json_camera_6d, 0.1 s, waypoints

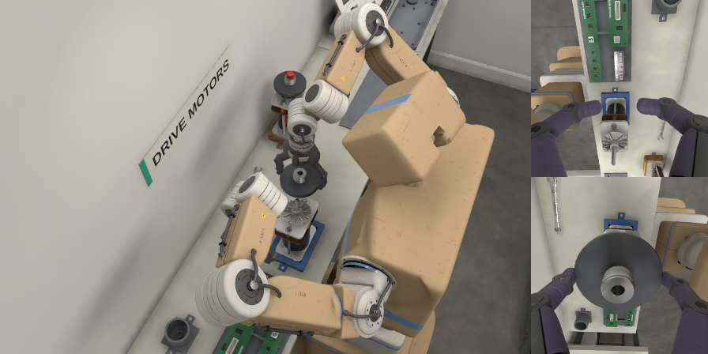R 90 2 1287, 4 56 83, 90 34 -27, 96, tips 0 -58 147, 0 54 147. L -35 182 1174, 4 56 83, -90 -34 27, 37, tips 0 27 130, 0 -27 130. Base. Camera 1388, -4 -56 -83
{"right": {"position": [0.090, 0.002, 1.287], "rotation": [0.432, -0.758, 0.488, 0.901, 0.339, -0.270], "gripper": 0.096, "thumb": [0.000, -0.058, 0.147], "index": [0.000, 0.054, 0.147]}, "left": {"position": [-0.035, 0.182, 1.174], "rotation": [-0.433, 0.758, -0.488, -0.900, -0.342, 0.269], "gripper": 0.037, "thumb": [0.000, 0.027, 0.130], "index": [0.000, -0.027, 0.130]}, "base": [0.000, 0.000, 0.000]}

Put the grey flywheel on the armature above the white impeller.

{"right": {"position": [0.092, -0.002, 1.286], "rotation": [0.440, -0.755, 0.487, 0.897, 0.347, -0.272], "gripper": 0.081, "thumb": [0.000, -0.013, 0.141], "index": [0.000, -0.008, 0.129]}, "left": {"position": [-0.033, 0.179, 1.175], "rotation": [-0.435, 0.754, -0.492, -0.900, -0.342, 0.270], "gripper": 0.037, "thumb": [0.000, 0.027, 0.129], "index": [0.000, -0.028, 0.130]}, "base": [0.000, 0.015, 0.000]}
